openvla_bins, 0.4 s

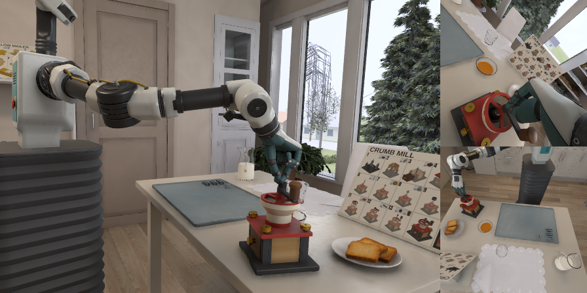R 153 82 792, 5 99 11, 75 -11 65, 0, tips 15 44 123, 24 47 124, 5 44 121, -10 41 58, -21 40 53. Base. Camera 1143, 3 -99 -12

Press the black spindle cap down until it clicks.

128 129 128 128 128 128 0 129 132 124 127 126 127 128 126 126 128 128 127 127 129 127 128 128 128
